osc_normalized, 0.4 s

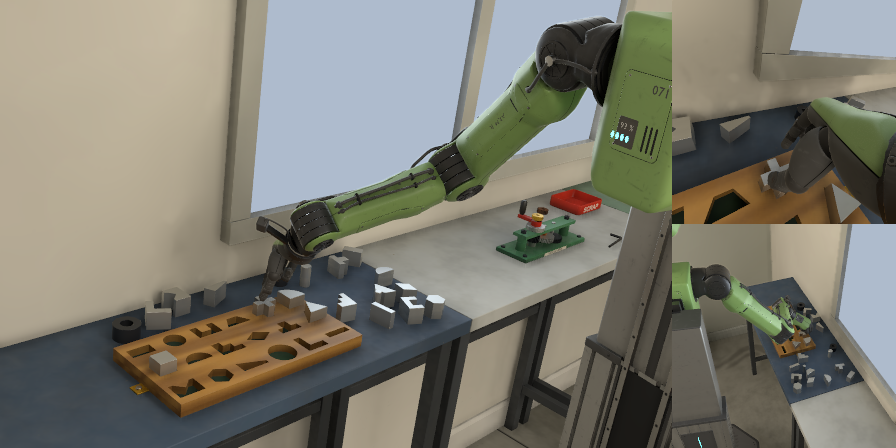R 332 -564 69, 26 -19 -95, -56 -83 1, 22, tips 15 21 124, 15 73 126, 7 43 74, -10 41 66. Camera 1082 672 786, -54 -75 -37, -83 54 12

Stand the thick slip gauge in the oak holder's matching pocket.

[-0.149, -0.365, 0.009, -0.124, -0.172, 0.218, 0.54, 0.000, 0.000, 0.000, 0.000, 0.000, 0.000, 0.000, 0.000, 0.000, 0.000, 0.000, 0.000]
